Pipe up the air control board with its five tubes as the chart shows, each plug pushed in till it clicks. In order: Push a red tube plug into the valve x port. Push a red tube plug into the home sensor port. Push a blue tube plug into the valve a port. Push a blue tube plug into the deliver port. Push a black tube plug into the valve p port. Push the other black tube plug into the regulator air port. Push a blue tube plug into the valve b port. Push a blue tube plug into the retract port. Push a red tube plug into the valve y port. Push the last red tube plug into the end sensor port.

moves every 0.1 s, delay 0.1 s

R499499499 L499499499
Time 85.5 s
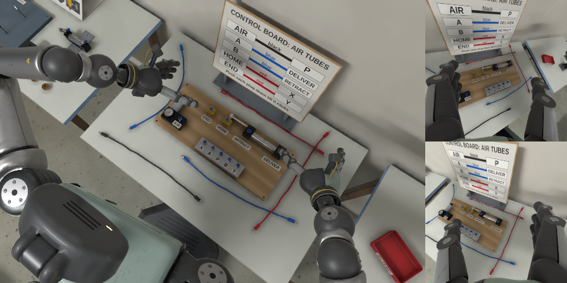C572 R558691297506563578599504489126t500425645i523574647m500574647r477574647e552648165 L472687347573566519545474415126t500576645i523426647m500426647r477426647e353662352

R499496499 L499497499
R499490499e501491501 L498490499e500491500
R499482499e501483501 L498482499e500483500
R498475499e501479501 L499475499e501478500
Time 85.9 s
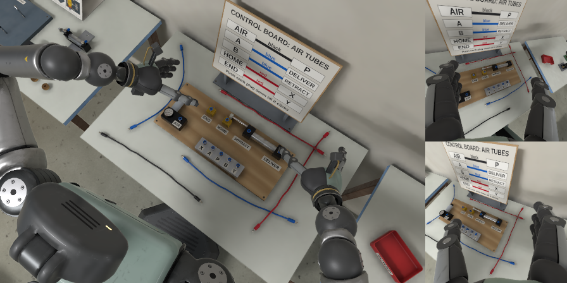C572 R558687297506563578599505489126t500425645i523574647m500574647r477574647e552644165 L472682347573566519545474415126t500576645i523426647m500426647r477426647e353658352

R498476499e501481502 L499476499e502479500
R499480499e502483502 L499480499e501483500
R499482499e502483501 L499482500e500484501
R499483499e502481501 L499483500e500483500
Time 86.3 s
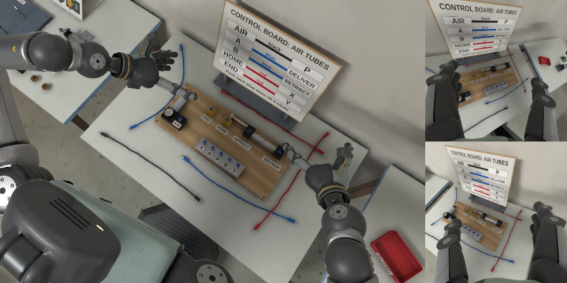C572 R558677296506563577599504489126t500425645i523574647m500574647r477574647e552636165 L472673347573566519545474415126t500576645i523426647m500426647r477426647e353650352

R498487499e502482501 L498487499e499484500
L498494498
hold
R499499499
